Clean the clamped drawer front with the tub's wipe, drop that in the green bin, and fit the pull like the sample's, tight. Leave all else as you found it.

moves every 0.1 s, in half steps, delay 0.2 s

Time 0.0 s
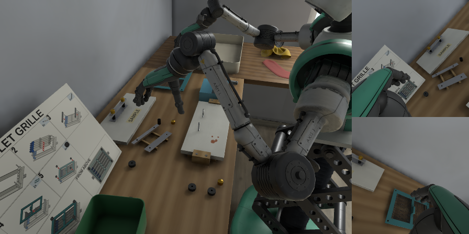C535 R513603522500600500412500548096t515488623i521606624m504606625r487607622l472604602e603594545 L490596401500600499588499452096t515512623i521394624m504394625r487393622l472396602e554600342

hold
B500500506
B500500520
B500500538
B500500553
L501500497 B500500560
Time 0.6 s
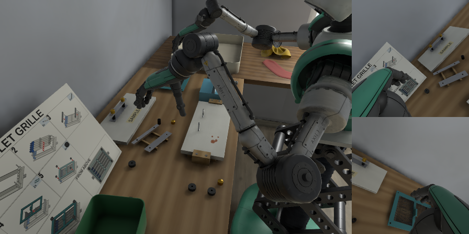C535 R510603518500600499410500544096t515488623i521606624m504606625r487607622l472604602e601594544 L491596396501600499590499456096t515512623i521394624m504394625r487393622l472396602e557600340

B500500558
B500500548
B500500532
B500500514
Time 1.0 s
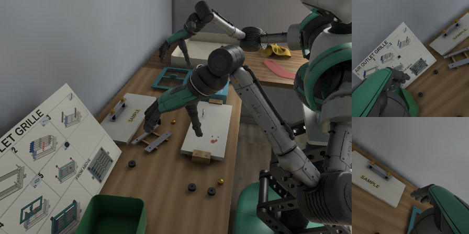C535 R498603496500600500404500529096t515488623i521606624m504606625r487607622l472604602e584594537 L500596372501600500596499471096t515512623i521394624m504394625r487393622l472396602e573600328

hold
hold
hold
R502498499
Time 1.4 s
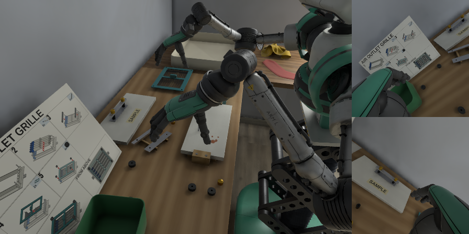C535 R496603490500600500403500525096t515488623i521606624m504606625r487607622l472604602e578594534 L503596367501600500597499475096t515512623i521394624m504394625r487393622l472396602e580601325

hold
hold
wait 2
Ri501500500r500489501l500498501
Ri502500500m501500500r500458494l502476507
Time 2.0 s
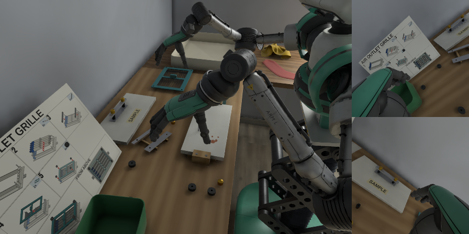C535 R496603490500600500403500525096t515488623i521606624m504606625r487607622l472604602e578594534 L503596367501600500597499475096t515512623i521394624m504394625r487393622l472396602e580600325

Ri502500500m502500500r502437467l506446496
Rm502500500r503451448l507440468
Rl505464455
Rl501490466
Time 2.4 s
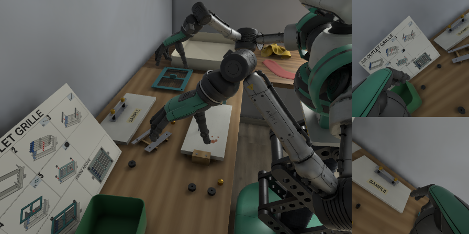C535 R496603490500600500403500525096t515488623i523605624m505606625r489548601l476560605e578594534 L503596367501600500597499475096t515512623i521394624m504394625r487393622l472396602e580600325

Rl500501485
Ri500498501r500501495l500501494 Lm500501500r500501500
R510500508t500506501i500491501m500494500 L504502511t500494501i500506501m500506500r500506500l500504502
R525500522500504500500t500511501i500486501m500488500 L510506532t500489501i500511501m500512500r500512500l500509504
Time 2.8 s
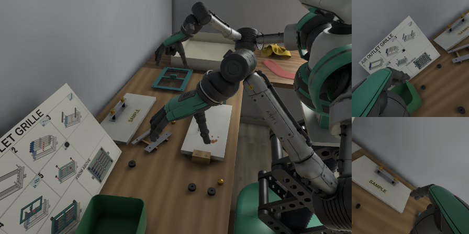C535 R496603490500600500403500525096t515488623i523605624m506606625r490539570l479538561e578594534 L503596367501600500597499475096t515512623i521394624m504394625r487393622l472396602e580600325

R545498540500506500500t500512501i501488500m500488500 L516510558t500488501i500512501m500512500r500512500
R563498553500508500500t500512500i501490500m500488500 L521514578t500487500i500512500m500512500r500512500l500504502
R574498565500510500500t500512500i500489500m500488500 L527516591t500488500i500511500m500512500r500512500l501506503
R582500570500510500500t500513500i500489500m500488500 L529518599t500488500i500510500m500512500r500512500l501511503
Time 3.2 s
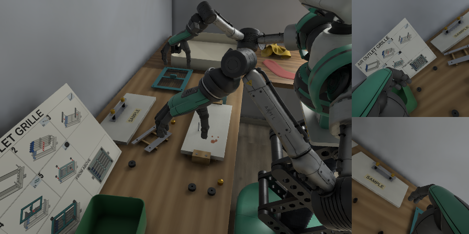C535 R503603496500600500404500528077t515500624i524590626m506594625r490540566l479539560e582595538 L505598376501600500597499475078t515500624i521407626m504407625r488406622l472404606e579600325

R583500572499510498500t500512500i500489500m500488500 L529520602t500488500i500511500m500512500r500512500l500515502e460480515
R583500572501510497500t500511500m500488500 L529520602t500489500i500511500m500511500r500511500l500513500e443506537
R583500572501512497500t500509500i500494500m500495500 L528518605t500497500i500502500m500501500r500505500l500507500e432530557
R583498572499512498500t500502500i500496500m500495500 L528520605t501485497i500508498m500504499r500503500l500505500
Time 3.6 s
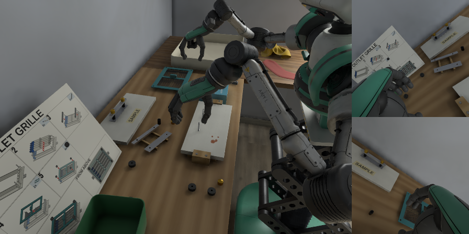C535 R519603511499600499406499535047t515515624i524576626m506578625r490540566l479539560e596598551 L511602396501600499597499475048t515485624i521422626m504422625r488422622l473418609e574595326

R583498572499510498500t500503500 L528520605500500500500t500498500i500503500m500503500e433522571
R584500573500510500500i500497499m500497499 L530520604t500494499i500505499e436498564
R579498569502510499500t500509499i499495499m500495499r500500497l500501498e623444538 L527518596t501485496i500510498m500506499r500501500e441482557
R569498561501510497500t500501500i500501500m501500500r499500500l501500500e621422527 L525516583t500503500i500499500m500501500e451484555
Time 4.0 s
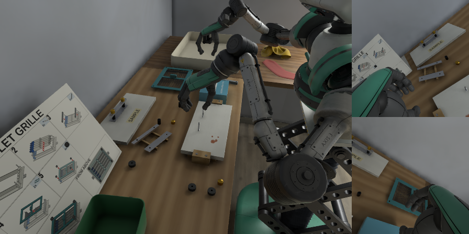C535 R537603526499600499409500542035t515521624i524571626m506572625r490540566l479539560e616596561 L517606419500600499597499475033t516476624i521428625m504427625r488426622l472425609e559600339

R561498554499508498500r500500501l500500501e627386512 L522516575m500499500e459488555
R552496543500506500500e621344492 L518512564t499511503e466486548
R543496533502504499500t500498500m500501500 L516512553e473484540
R538496533500506500500 L513510546501498502500e477482535
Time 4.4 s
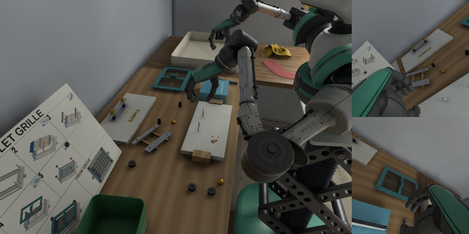C535 R551603538500600500412500548032t515524624i524571625m507571625r490540566l479539560e643579567 L522609436501600499597499475033t515476624i521429625m504429625r488427622l472425609e548597352

R540498535500506500500e568424461 L513510546e477480535
R551498546500508500500 L517510562e472472550
R569500561500508500500 L523514584e467466569
R580498571500510500500 L528518600e469472589
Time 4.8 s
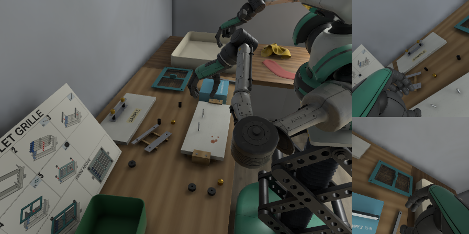C535 R559603545500600500414500551034t515522624i524572625m507571625r490540566l478539560e661554560 L525612447500600499597500476036t515479625i521428625m504428625r488427622l472425609e543593360

R586498572500512500500 L530520604e474472597
R584498573500512500500 L529520602e484482601
R583500572500510500500 L528520600e494494602
R583498572502510499500e560532452 L529518602502500499500e503496601
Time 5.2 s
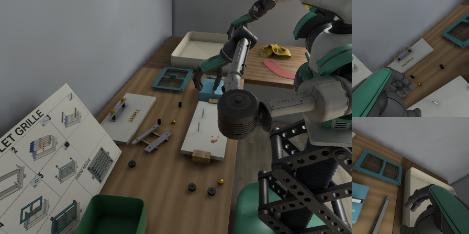C535 R576603560500600500418500558034t515522624i524572625m507571625r490540566l478539560e679543545 L531616468500600499597500476036t515479625i521428625m504428625r488427622l472425609e536587378

R585500570501510497500e557564470 L531520602e506472599
R580500566499510498500e547570477 L530520604e511454596
R572502562499510498500e535554477 L530520604e521466597
R557500548501508497500e523544484 L529520602e530474596
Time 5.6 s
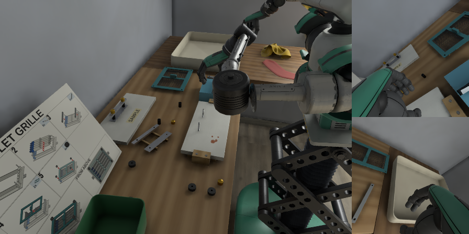C535 R593603575500600500423500563034t515522624i524572625m507571625r490540566l478539560e692549534 L537620489500600499597499476036t515479625i521428625m504428625r488427622l472425609e536584400

R538498533502506499500e515532491 L529520602e539478596
R523498519 L526516597e544488585
L525516588e547500579
L521514569
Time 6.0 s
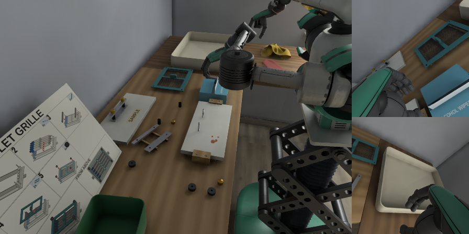C535 R604603584500600500426500567034t515522624i524572625m507571625r490540566l478539560e698560531 L543625511500600499597500476036t515479625i521428625m504428625r488427622l472425609e542577420

L514510550
L508506528
hold
hold
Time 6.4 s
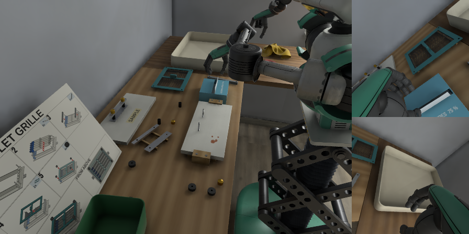C535 R604603585500600500426500568034t515522624i524572625m507571625r490540566l478539560e699560530 L546627524500600499597500476036t515479625i521428625m504428625r488427622l472425609e551577434

R500500500 L499498498500498500500
hold
hold
L500502500
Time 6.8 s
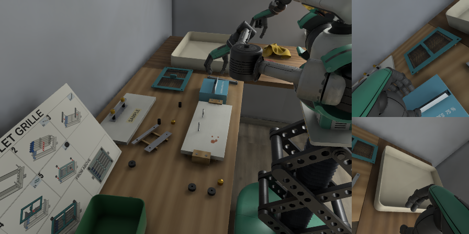C535 R604603584500600500426500568034t515522624i524572625m507571625r490540566l478539560e699560530 L547627525500600499597500477036t515479625i521428625m504428625r488427622l472425609e552577435

L500514500
L500530500
L500538500
L500538500
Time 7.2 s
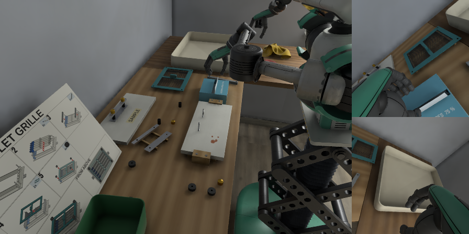C535 R604603585500600500426500568034t515522624i524572625m507571625r490540566l478539560e699560530 L547629525500600500597500477036t515479625i521428625m504428625r488427622l472425609e553578435

L500538500
L499536498e502532496
L501532497e502532496
L499526498
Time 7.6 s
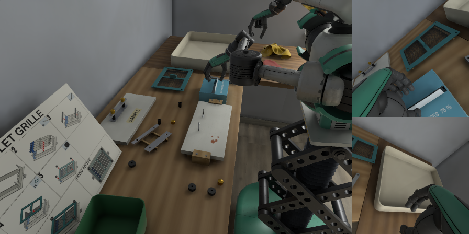C535 R604603585500600500426500568034t515522624i524572625m507571625r490540566l478539560e699560530 L547638525500600499597500477036t515479625i521428625m504428625r488427622l472425609e553582435

L500514500
hold
hold
Lt500495499i500501500m500502500r500503500l500503500
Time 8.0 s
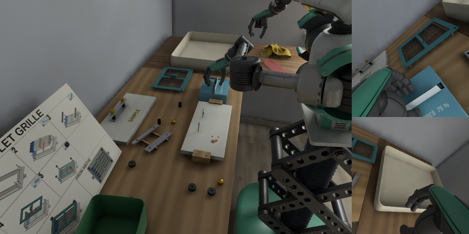C535 R604603585500600500426500568034t515522624i524572625m507571625r490540566l478539560e699560530 L547642525500600499597500477036t515479625i521428625m504428625r488427622l472425609e554587435

Lt500493499i500504500m500504500r500505500l500505500
Lm500504500r500505500l500505500
Li500504500m500504500r500505500l500505500
Lt500497500i500504500m500504500r500505500l500505500
Lm500504500r500505500l500505500
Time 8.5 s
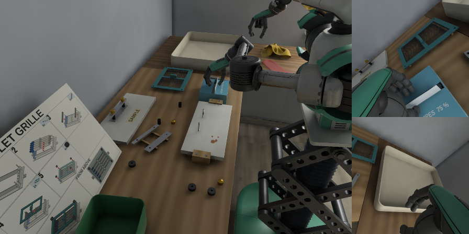C535 R604603585500600500426500568034t515522624i524572625m507571625r490540566l478539560e699560530 L547642525500600499597500477027t515473624i521431625m504431625r488432622l472430609e554587435

Lt500497500i500504500m500504500r500505500l500505500
Lt500497500i500504500m500504500r500505500l500505500
Li500504500m500505500r500505500l500505500
Lt500497500i500504500m500505500r500505500l500505500
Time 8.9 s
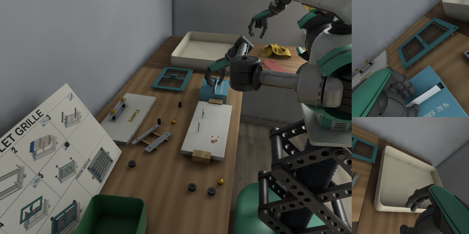C535 R604603585500600500426500568034t515522624i524572625m507571625r490540566l478539560e699560530 L547642525500600499597500477019t515470624i521435625m504436625r488438622l472436609e554587435

Lt500497500i500504500m500505500r500505500l500505500
Lt500497500i500504500m500505500r500505500l500505500
Lt500497500i500504500m500505500r500505500l500505500
Lt500496500i500504500m500505500
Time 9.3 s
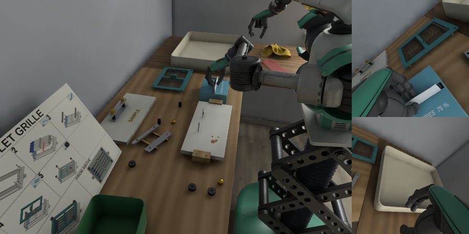C535 R604603585500600500426500568034t515522624i524572625m507571625r490540566l478539560e699560530 L547642525500600499597500477010t515467624i521441625m504443625r488444622l472443609e554587435

Li500504500m500504500
Lt499496500i500505500
Lt499496500i500505500
Lt500496500i500505499m500504500r500504500l501504500
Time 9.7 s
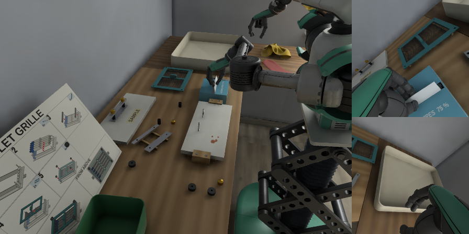C535 R604603585500600500426500568034t515522624i524572625m507571625r490540566l478539560e699560530 L547642525500600499597500477000t516462624i521446625m504449625r488449622l472447609e554587435

Lt500495500i500506499
Lt500494500
Lt501491498m500503499
Lt503477490i498512495m501507496
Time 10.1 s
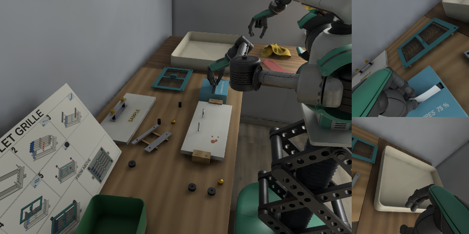C535 R604603585500600500426500568034t515522624i524572625m507571625r490540566l478539560e699560530 L547642525500600499597500477000t515461625i521449626m504451626r488452622l472450609e554587435

Lt505465482i497520491m501511494
Lt505461478i497523489m501512493
hold
hold
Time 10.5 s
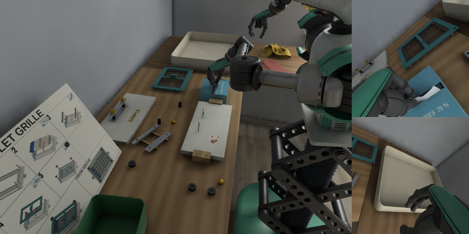C535 R604603585500600500426500568034t515522624i524572625m507571625r490540566l478539560e699560530 L547642525500600499597500477000t514458625i521449626m504452626r488453622l473451609e554587435

hold
Lt507468481
hold
hold
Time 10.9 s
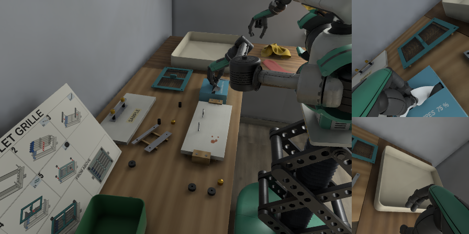C535 R604603585500600500426500568034t515522624i524572625m507571625r490540566l478539560e699560530 L547642525500600499597500477000t513452622i522449626m504448628r488453622l473451609e554587435

Lt508472483
hold
hold
L500480500
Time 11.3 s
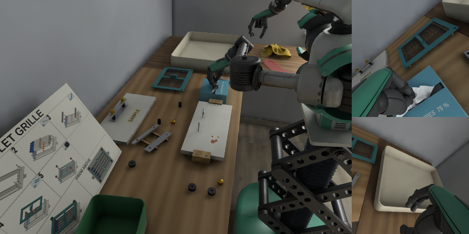C535 R604603585500600500426500568034t515522624i524572625m507571625r490540566l478539560e699560530 L547642525500600499597500477000t512449622i522451625m504447628r488453622l473451609e554587435

L500460500
L501446497
L502442496
L503428493e492462495
